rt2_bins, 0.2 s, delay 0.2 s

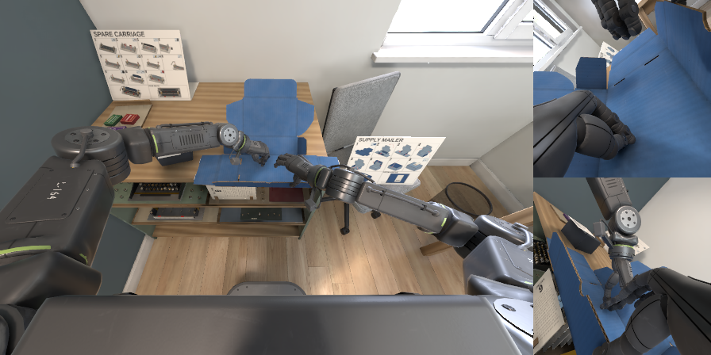R 464 -59 881, 35 31 -88, 65 60 47, 66, tips 15 -2 104, 18 77 105, 4 76 105, -11 77 102, -23 75 92. L 564 15 813, 3 -9 -100, -30 95 -10, 0, tips 11 -42 101, 17 -38 104, 3 -42 104, -10 -42 102, -23 -44 92. Base. Head 0 54. Camera 124 -1 1340, 58 0 -81, 0 -100 0

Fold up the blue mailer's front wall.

0 145 128 117 121 134 129 111 128 128 128 128 128 128 128 128 128 128 128 128 128 128 128 128 128 128 128 128 128 255 125 139 138 129 121 133 127 124 130 128 128 128 128 128 128 128 128 128 128 128
